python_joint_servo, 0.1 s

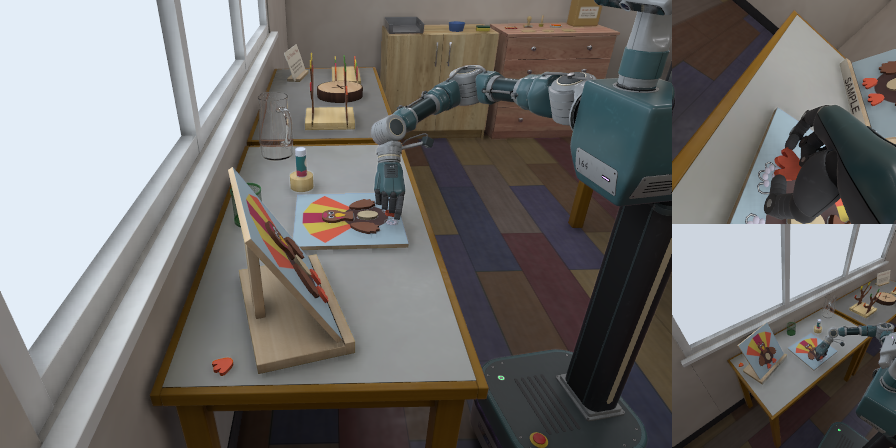R joints 69 71 -83 103 113 -57 -59, 462 -228 41, -1 1 -100, 20 98 1, 20, tips 17 22 107, 17 69 108, 6 45 62, -10 43 56, -22 42 50. Torso joints 600. Base. Camera 807 847 685, -15 -85 -51, -98 18 -1
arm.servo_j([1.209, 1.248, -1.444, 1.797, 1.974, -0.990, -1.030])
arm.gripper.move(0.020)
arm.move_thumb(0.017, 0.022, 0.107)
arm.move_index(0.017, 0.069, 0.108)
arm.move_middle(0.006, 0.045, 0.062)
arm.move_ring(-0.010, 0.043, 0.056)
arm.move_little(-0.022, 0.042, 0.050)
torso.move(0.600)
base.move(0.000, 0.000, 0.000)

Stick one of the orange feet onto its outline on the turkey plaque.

arm.servo_j([1.194, 1.255, -1.435, 1.767, 2.005, -1.024, -1.118])
arm.gripper.move(0.005)
arm.move_thumb(0.017, 0.028, 0.105)
arm.move_index(0.018, 0.063, 0.106)
arm.move_little(-0.021, 0.042, 0.050)
base.move(0.000, 0.000, 0.001)
